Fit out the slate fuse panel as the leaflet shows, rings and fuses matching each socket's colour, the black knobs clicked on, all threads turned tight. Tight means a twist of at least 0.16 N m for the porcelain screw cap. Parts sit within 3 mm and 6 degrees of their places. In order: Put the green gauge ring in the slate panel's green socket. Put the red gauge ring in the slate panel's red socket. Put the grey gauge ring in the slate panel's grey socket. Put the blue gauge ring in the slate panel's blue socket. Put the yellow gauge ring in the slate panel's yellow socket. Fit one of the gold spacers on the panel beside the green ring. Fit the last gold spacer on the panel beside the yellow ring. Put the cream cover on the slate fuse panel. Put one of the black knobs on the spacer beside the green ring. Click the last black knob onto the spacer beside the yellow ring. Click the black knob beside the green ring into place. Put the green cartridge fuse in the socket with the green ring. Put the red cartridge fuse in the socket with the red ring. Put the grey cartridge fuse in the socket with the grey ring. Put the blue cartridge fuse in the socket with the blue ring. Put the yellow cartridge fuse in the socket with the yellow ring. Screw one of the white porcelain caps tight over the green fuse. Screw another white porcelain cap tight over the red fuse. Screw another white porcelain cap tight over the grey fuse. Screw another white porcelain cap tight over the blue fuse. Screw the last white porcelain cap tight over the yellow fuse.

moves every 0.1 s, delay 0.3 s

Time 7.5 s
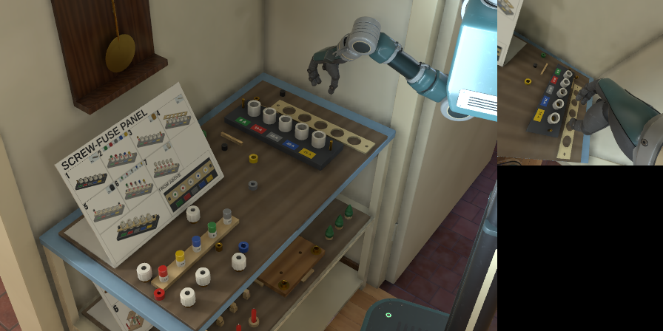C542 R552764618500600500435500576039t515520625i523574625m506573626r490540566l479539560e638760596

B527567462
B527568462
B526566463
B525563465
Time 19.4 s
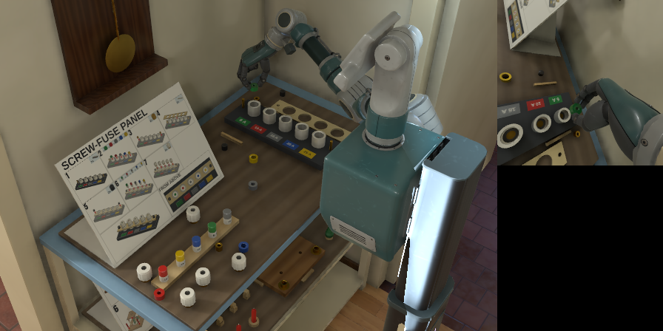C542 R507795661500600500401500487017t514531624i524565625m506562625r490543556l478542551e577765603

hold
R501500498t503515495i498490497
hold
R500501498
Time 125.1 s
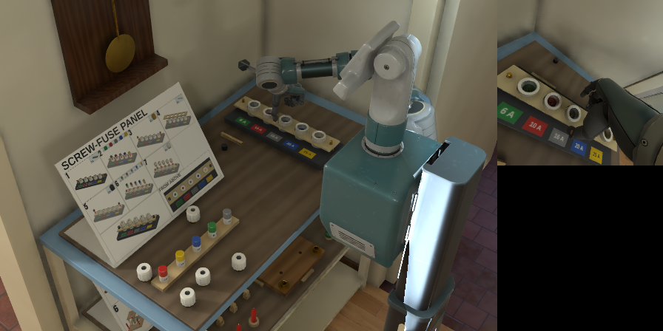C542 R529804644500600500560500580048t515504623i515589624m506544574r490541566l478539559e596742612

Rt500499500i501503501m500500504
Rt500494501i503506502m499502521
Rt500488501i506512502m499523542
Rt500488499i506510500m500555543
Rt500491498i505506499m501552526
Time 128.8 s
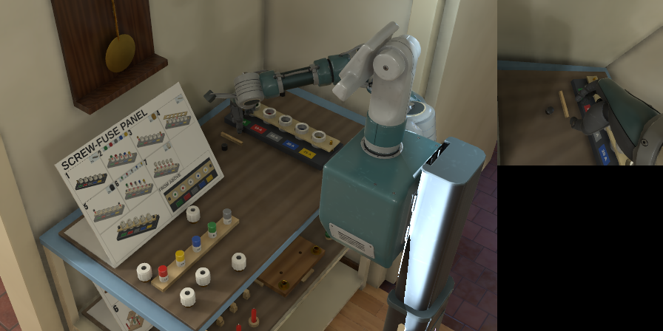C542 R493806628500600499479501598033t515523624i524571625m506571625r490540566l479539560e581743612

R490513494500492501500t500501500i500499500m501500500r499500500l499500500
Rm500501500r500500501l500500501
R500499499t500495501i500502501r500500501
hold
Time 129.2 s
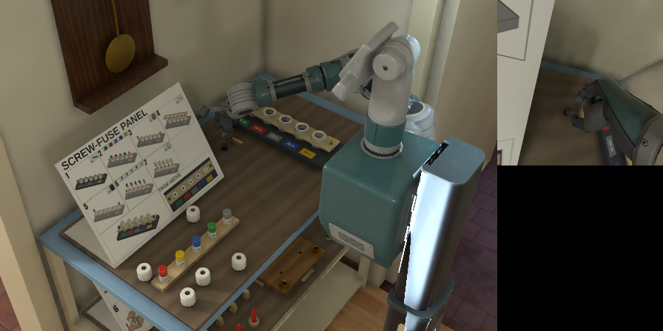C542 R485813624500600500461500592024t515529623i524568625m506568625r490540565l479539559e577746610

Rt500499500
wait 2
R500506498
R499514497
R499519497e496505498
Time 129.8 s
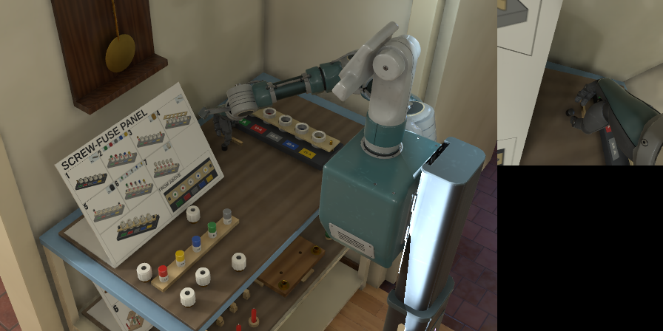C542 R485813624500600500461500592031t515524624i524570626m506570625r490540566l479539560e577746610

R499517498
R500510499
hold
hold
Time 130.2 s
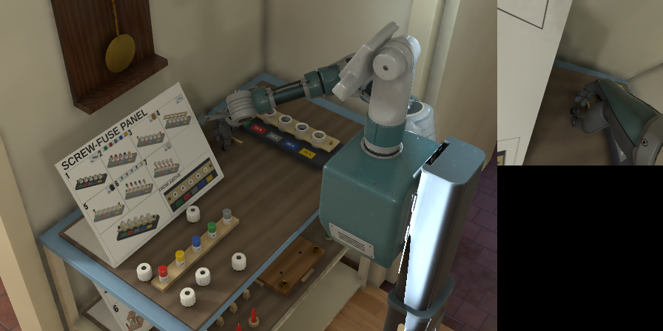C542 R485820624500600499461500592031t515524624i524570626m506570625r490540566l479539560e576748610

hold
Rt500505500i500494500m500496500
hold
Rt500505500i500494500m500496500
Rt500504500i500494500m500496500
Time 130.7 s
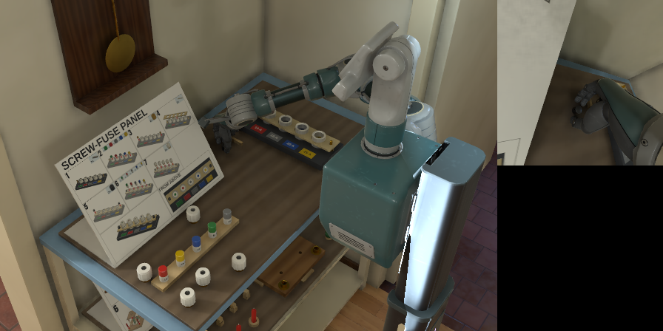C542 R485821624500600500461500592029t515525624i524568626m506569625r490540566l479539560e576749610

Rt500504500i500494500m500496500
Rt500504500i500493499m500496500
Rt500504500i500493499m500495500
Rt499500500i500497500m500495500
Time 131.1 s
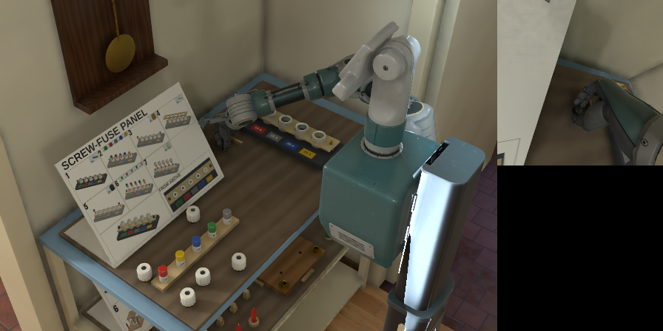C542 R485821624500600500461500592014t515532624i524559626m506562625r490540566l479539560e576749610

Rt500504499m500499500
Rt501511497i499497498m500498498r500500498l500500498
Rt501514496i499496498m500497498r500500497l501500497
Ri499495498m500495498r500500497
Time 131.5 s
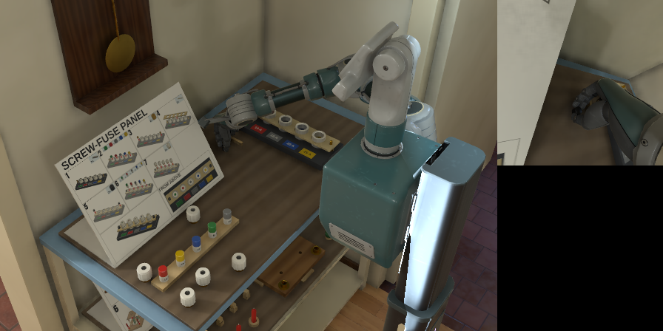C542 R485821624500600500461500592012t515532625i524556626m506560626r490540566l479539560e576749610

Ri498494498m500493498r500500497l501501497
Rt501510497r500500497
Rr500500497l500500498
Rt501511497i499494498r500500497l500500498
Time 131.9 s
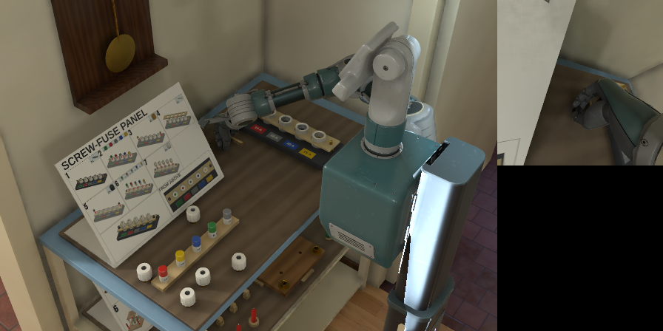C542 R485821624500600500461500592009t515534624i524556625m506561626r490540562l479540556e576749610

hold
R501498499r500501497l500501498
R501490499
R501480501
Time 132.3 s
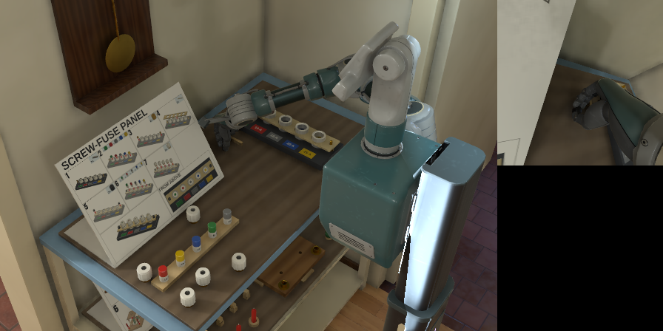C542 R485821624500600500461500592009t515534624i524555625m507560626r490540559l479540554e576749610

R504471511500504500500m499494497r500501499l500501498
R508469525500509500500
R513472538500514500500
R515475546500516500500i499495498r499501499e502486503
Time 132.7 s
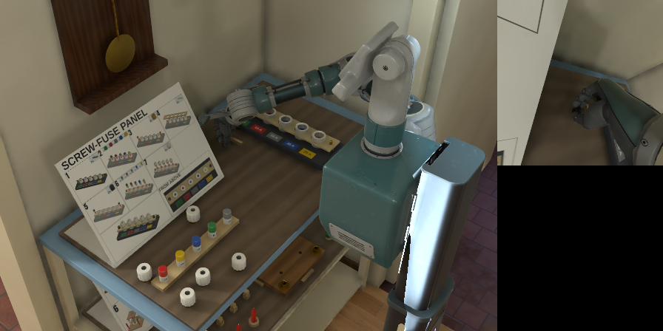C542 R486813627500600500464500593009t515534624i524555625m506560625r490541557l478541551e577746610

R517479549500517499500
R517480551500517500500
R518485551500518500500
R517490550501517500500
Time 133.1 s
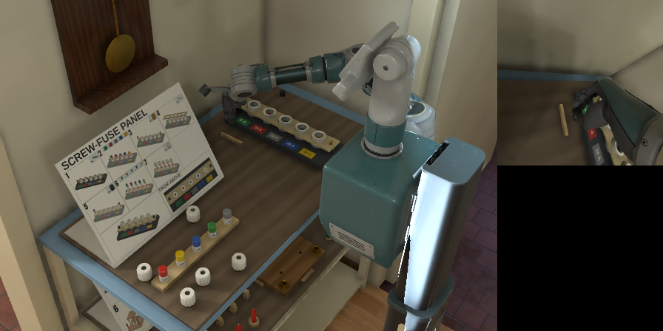C542 R492803646500600499485501599009t515534624i524555625m506560625r490542556l478542551e579741612

R513500540501514499500t501512496r500501500
R509507527501510500500t501514496m500493497
R505507513t501515495i499494498
Rt501513496
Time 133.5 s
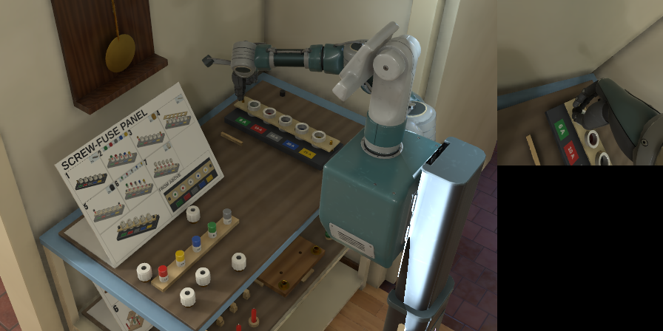C542 R497800663500600499505501600009t515534624i524555625m506560625r490542556l478542551e576740611

Rt501511497i499495499m500494498
hold
Rm500494497
hold
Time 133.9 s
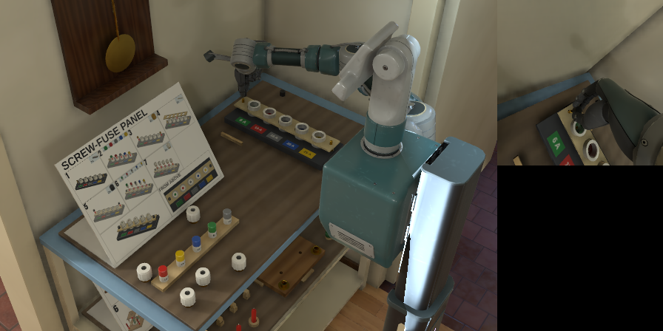C542 R498802667500600500509500600009t515534624i524555625m506560625r490543556l478542551e575741611

hold
R499505499
R497510499
R498510500
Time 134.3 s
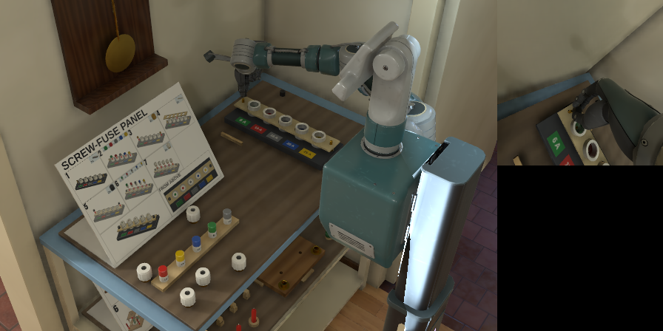C542 R498802667500600500509500600009t515534625i524555626m506560625r490543556l478542551e575741611

R500506500
R502504500
R502504499
R501504498
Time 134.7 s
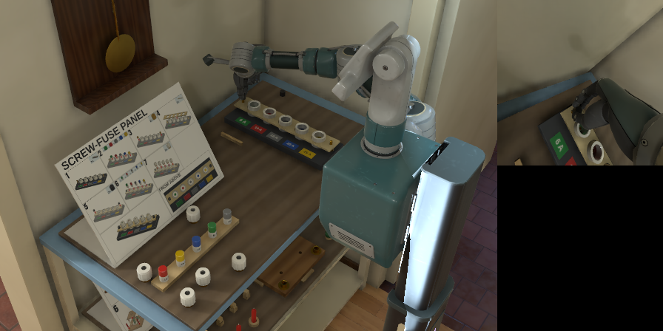C542 R498806668500600500509500600009t515534625i524555626m506560625r490543556l478542551e573743610

R500506498t501512496i498495498
R500506499t501514495i498494497m500493497
Rt501511497i499495498m500494498
hold
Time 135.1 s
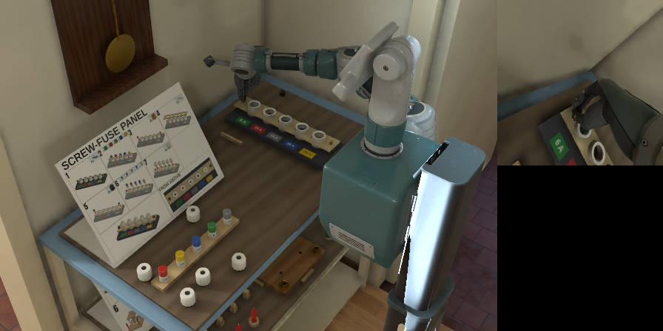C542 R498808667500600500509500600009t515534625i524555626m506560625r490543556l478542551e573744610

Ri499496499
hold
Rt501517494i498493497m500492496
R501500498t501520492i498491496m500490495e497497500
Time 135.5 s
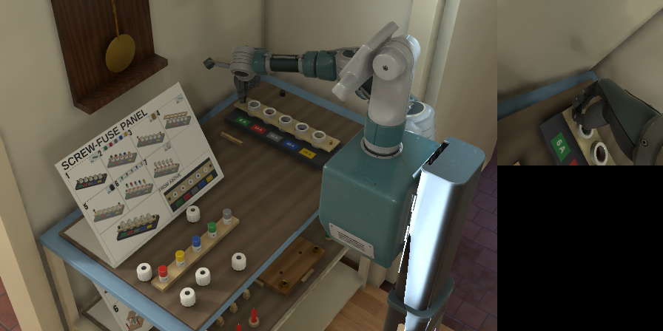C542 R498809668500600500509500600009t516533625i524555625m506560625r490543556l478542551e573744610

R501502498t501521492i498491496m499489495
R501503499i498491497
R500506499
R501509499t502523491i497490496m500488495
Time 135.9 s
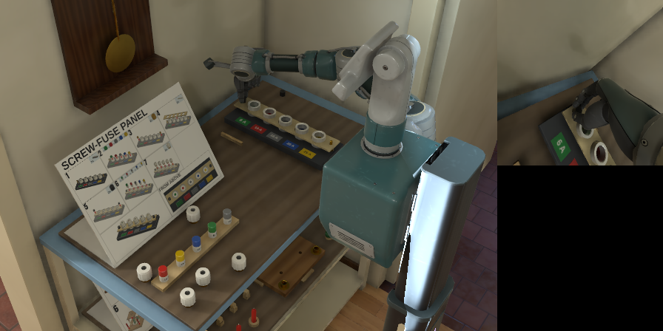C542 R498809667500600500509500600008t516534624i524554625m506560625r490543556l478542551e573743610

R501510499t502526490i497489495m500487494
Rt503528488i497488495m500486493
hold
Rm499487494
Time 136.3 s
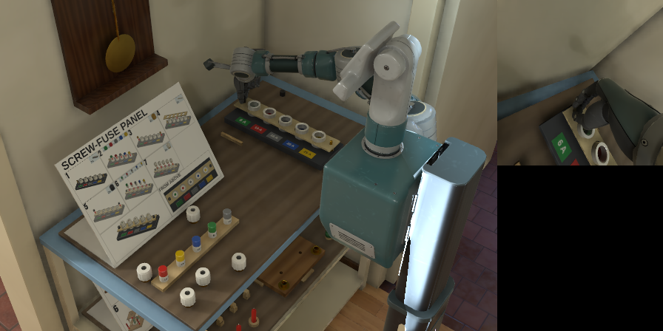C542 R498810668499600500509500600007t515534624i524553625m506559625r490543556l478542551e572744610

Ri497490496
hold
hold
R503507498t499527489
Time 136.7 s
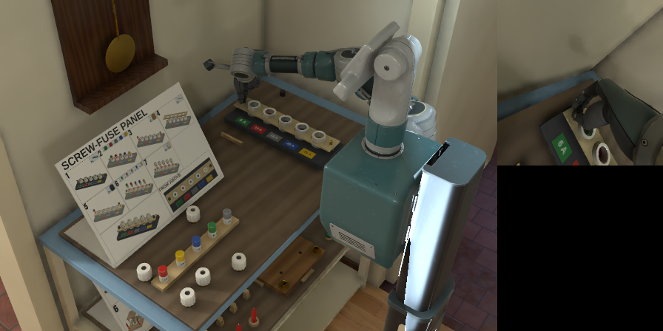C542 R497810668499600500509500600005t518535624i524551624m506559624r490543556l478542551e572744610

R502508498
hold
hold
Rt498527488i498493497m500487495
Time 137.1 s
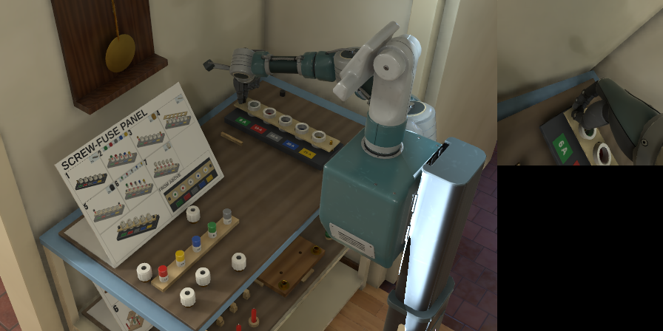C542 R497810668499600500509500600004t518536624i523551624m505559624r490543556l478542551e572744610

hold
hold
R503505498t497526488
R503502498
R503498498
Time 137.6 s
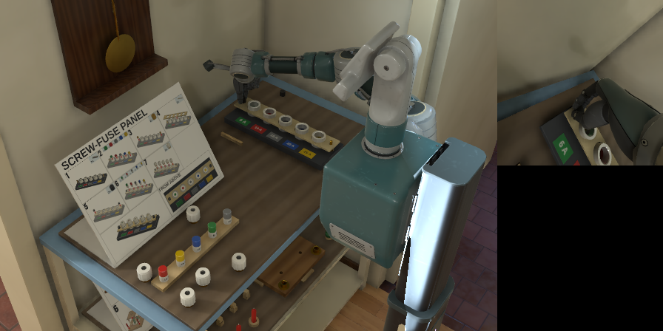C542 R497811668499600500509500600004t518536624i523551624m505559624r490543556l478542551e571744609

R503496498
Rt495525489m500485493
hold
R503498499
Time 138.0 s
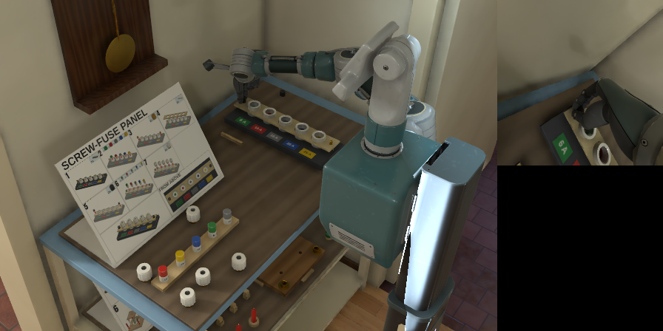C542 R497810668500600500509500600004t518537624i523551624m505560625r490543556l478542551e572744610

R503498499
hold
Ri499495497m500482491
R503499499
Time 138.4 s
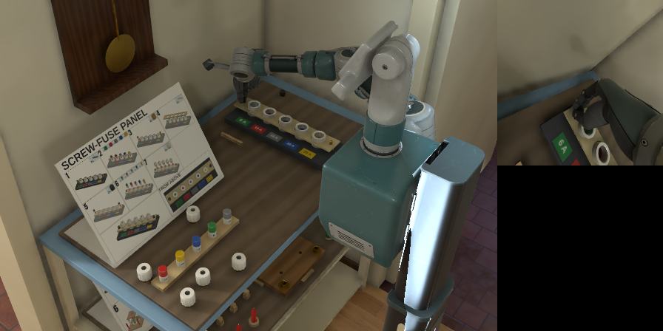C542 R497810667500600500509500600004t516537624i523550624m506561626r490543556l478542551e572744610

R503500499t498513495i499498499m499491496
Rt501500500i500500501m498499500
Rt501500500i500501501m498500500
Rt501499500i500501500m499501500
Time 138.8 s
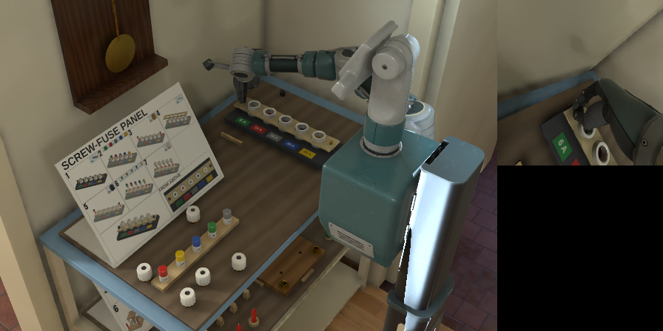C542 R497810667499600500509500600005t515536624i523550623m508562626r490543556l478542551e572744610

Rt500499499i500502499m499502499
Rt499498499i500503499m500503499
Rt499492500i500513501m500507500r500498503l500499503
Rt498491500i500517501m501505500r500497504
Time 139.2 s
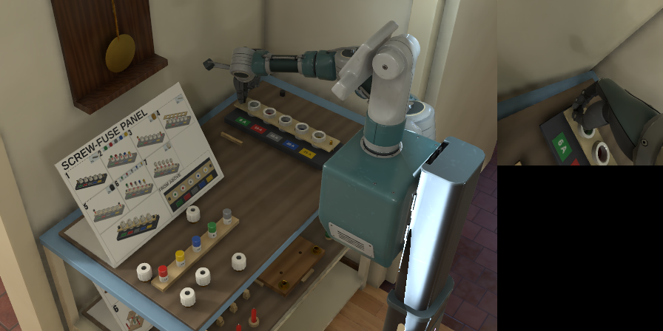C542 R497810667499600500509500600009t517534624i524552624m505563626r490543556l478542551e573744610

Rt499494501i499515501m501501500r500498506l501498506
Rt500499501i500504501l501499504
Rl500500503
Rt500501500i500497500r500500502l500500502
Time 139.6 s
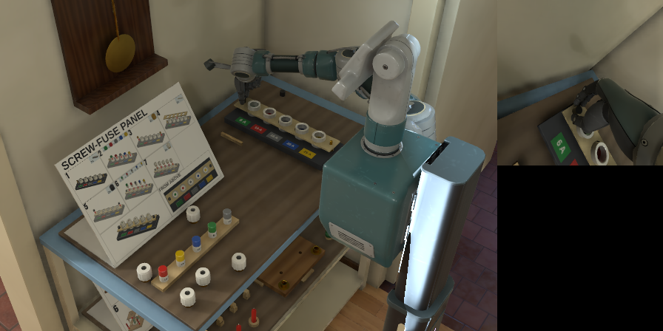C542 R499810668500600500509500600029t515525624i523569625m506569625r490540560l478540554e573744610

R500499499r500500502
Rr500500502l501500502
Rr500500502
R500497498
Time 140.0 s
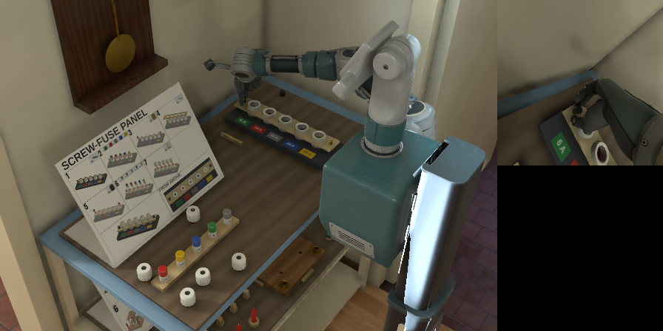C542 R498810668500600500509500600027t515526624i523568625m507568625r490540565l479539559e573744610

R500489498
R502481500500501500500
R510478506500502500500
R520482513500503500500t500499500i500501500m500501500l500499500
R533490522500505500500
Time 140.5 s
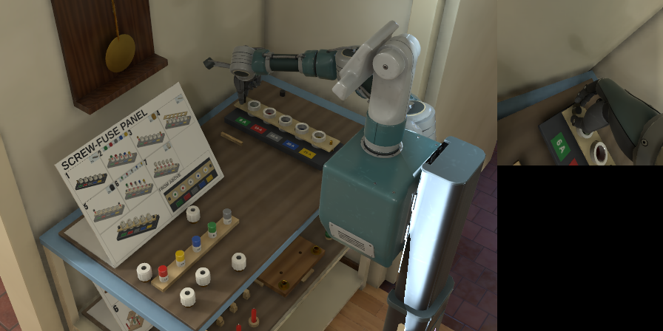C542 R498806668500600500510500600027t515526624i523568625m507568625r490540566l479540559e573743610

R540498529500507500500t500498500i500502500m500502500
R544506532500508500500e515500502
R543510531500508500500e512501501
R542514530500507500500e507504501
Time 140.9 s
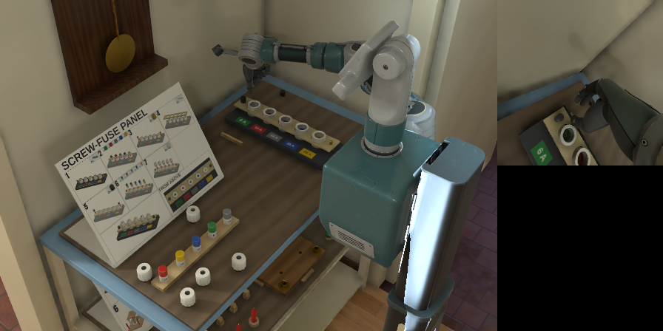C542 R509802676500600500516500599029t515525624i523569625m507569625r490540566l479539560e580741612

R540517528501507500500
R530520521501505500500
R519519512501503500500
R509512504
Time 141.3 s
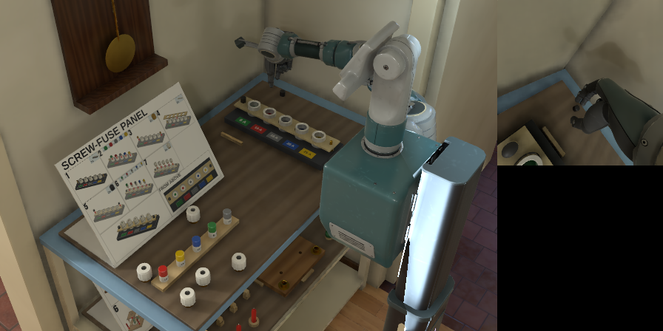C542 R526808689500600499526501596031t515524624i523570625m507570625r490540566l479539560e584742612

hold
R501499499
hold
hold
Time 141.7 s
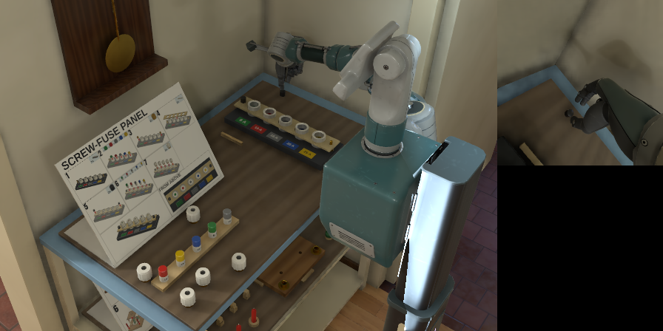C542 R531813693500600500529500596031t515524624i523570625m507570625r490540566l479539560e584744612

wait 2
R497505496
R495512494
R496518494
R499517497500501500500
R501510498
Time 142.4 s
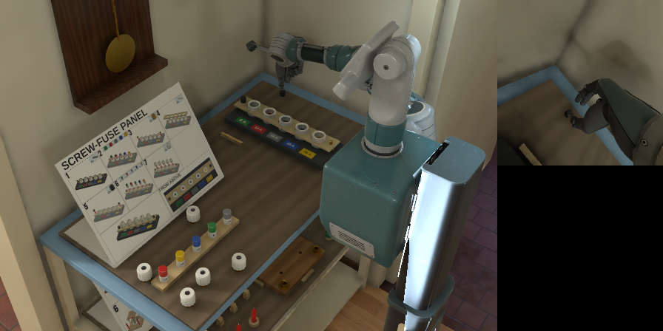C542 R530816692500600500528500596031t515524624i523570625m507570625r490540566l479539560e582746611

R500503498
hold
hold
Rt500504500i500497500m500497500
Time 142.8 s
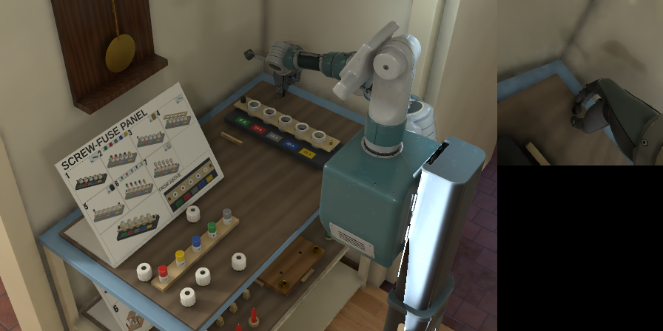C542 R530821692500600500529501596031t515524624i523570625m507570625r490540566l479539560e581748611

Rt500506500i500495500m500495500
Ri500495500m500495500
Rt500505500i500495500m500495500
Rt500504500i500495500m500495500
Rt500505500i500495500m500495500
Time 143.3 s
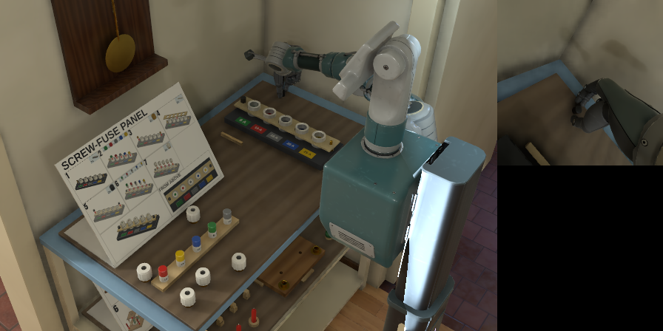C542 R530821692500600500529500596021t515529625i523565625m507565625r490540566l479539560e580748610

Rt500505500i500495500m500495500
Rt500500499i500495500m500500499
Rt500499499i500494499m500500499
Rt500508498i500498499m499496499
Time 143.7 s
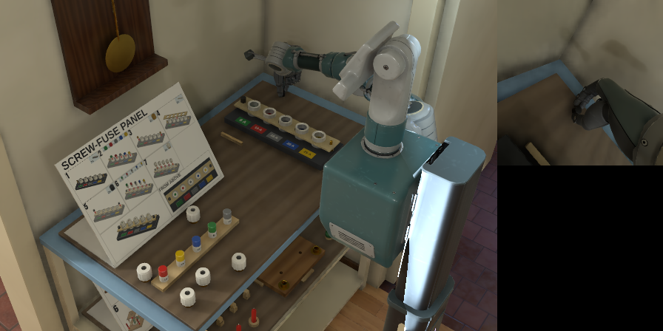C542 R530821692500600500529500596013t515533625i524559626m507561626r490540566l479539560e580748611

Rt501516496i499497498m499493498r500500497l501501498
Rt501513497i499499499m500495498
Rt501512497i499496499m500493498r500500497l501500497
Ri499495498m500492497r500500497l501500497
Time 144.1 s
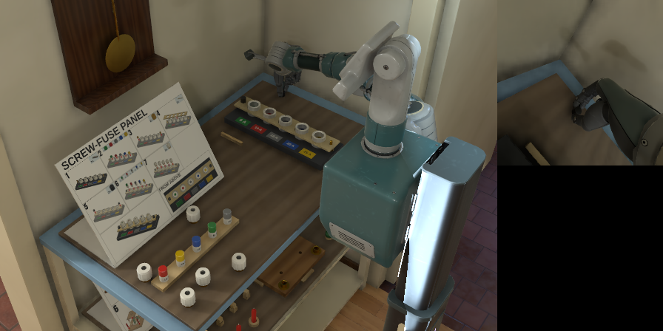C542 R530821692500600500529500596011t515533624i524557625m506560626r490540566l479539559e580748611

hold
Rr500500497l500500498
Rr500501497l500500498
hold
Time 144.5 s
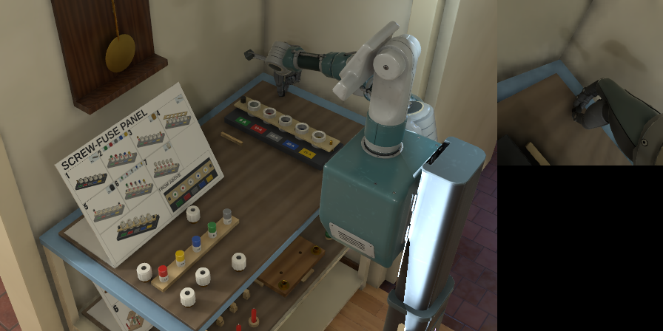C542 R530821692500600500529500596010t516534625i524558625m506560626r490540562l479539556e580748611

R501494498t500512496i499496499r500501497l500501498
R501485498
R504476491
R509472477500501500500r500501499l500501499
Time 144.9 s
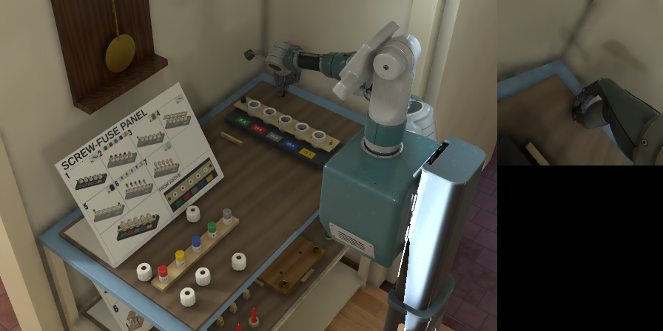C542 R530821692500600500529500596010t516534625i524557625m506560626r490541559l479540553e581748611

R516474463500503500500e543483505
R521477454500504500500t500513496i499495498m500492496r500501499l500501499
R523483449500504500500t500515496i499494498m499491496r499501499
R523486447499504500500t500516495i499493498m499490496
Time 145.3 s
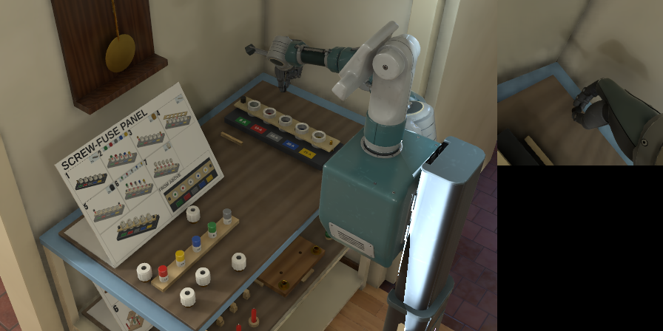C542 R532812687500600500530500595010t516534624i524558625m506560626r490542557l478541552e593743613

R523489447499504499500
R524489446499504499500m500490495r500501500
R524490446499504499500
R524490446499504500500
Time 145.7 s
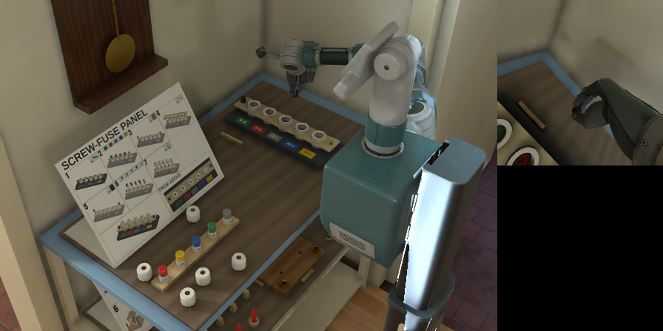C542 R542805665499600501536500593009t516535625i524557625m506560626r490542556l478542551e611738611

R523491446499504500500
R524491446499504499500
R524494446499504499500
R524497446499504499500
